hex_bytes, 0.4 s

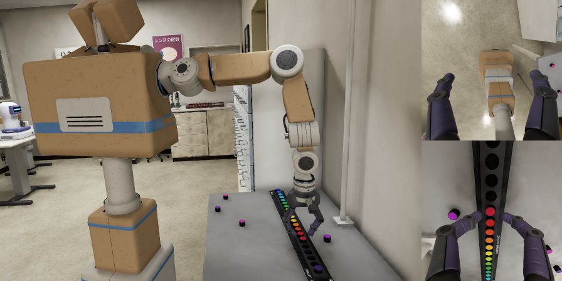R 246 476 776, 0 100 8, -100 0 3, 32, tips 0 -25 146, 0 24 147. L -279 193 1359, 0 100 0, 96 0 -29, 126, tips 0 75 146, 0 -74 147. Base. Camera 523, -1 22 97, 100 6 0

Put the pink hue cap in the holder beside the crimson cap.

46DA397B97FE7E9802BF18008008008008008008047FB802800800800000800800800800800800800800800
